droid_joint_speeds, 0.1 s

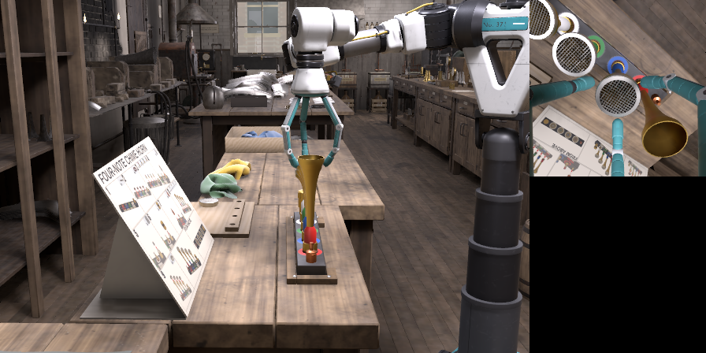R joints 74 45 -70 106 81 -101 7, 579 -210 224, 0 0 -100, 63 78 0, 66, tips 0 -39 199, 34 20 200, -34 19 200. Torso joints 485. Base. Camera 1578 600 471, -71 -67 -22, -69 73 -1

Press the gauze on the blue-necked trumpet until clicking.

[0.00, 0.00, 0.00, -0.01, 0.00, 0.00, -0.01, 0.65, 0.000, 0.030, -0.008, -0.033, -0.023, -0.001, 0.033, -0.023, 0.000, 0.000, 0.000, 0.000, 0.00]
